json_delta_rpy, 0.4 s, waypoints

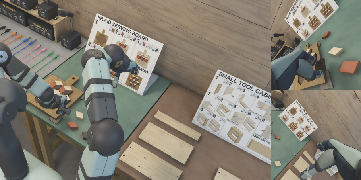R 504 -62 415, 0 0 -100, 100 0 0, 81, tips 13 -10 103, 18 89 104, 3 90 105, -11 90 102. L 455 216 66, 0 -1 -100, -93 -36 0, 15, tips 13 -21 104, 13 -59 105, 6 -37 53, -9 -36 48. Base. Camera -133 -423 1145, 61 29 -73, 53 -84 10

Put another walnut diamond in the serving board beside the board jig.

{"right": {"position": {"x": -0.2, "y": 0.5, "z": 0.0}, "rotation": {"roll": -0.1, "pitch": 0.0, "yaw": 0.0}}, "left": {"position": {"x": 5.0, "y": 74.3, "z": -5.9}, "rotation": {"roll": 0.0, "pitch": -0.5, "yaw": 9.2}, "grip": 0.00, "thumb": {"thumb_x": 1.1, "thumb_y": -13.7, "thumb_z": -3.2}, "index": {"index_x": 2.2, "index_y": 13.8, "index_z": -3.0}, "middle": {"middle_x": 0.0, "middle_y": -0.1, "middle_z": 0.0}, "ring": {"ring_x": 0.0, "ring_y": 0.0, "ring_z": -0.1}}, "base": {"forward": -0.1, "left": 0.0, "turn_left": 0.0}}
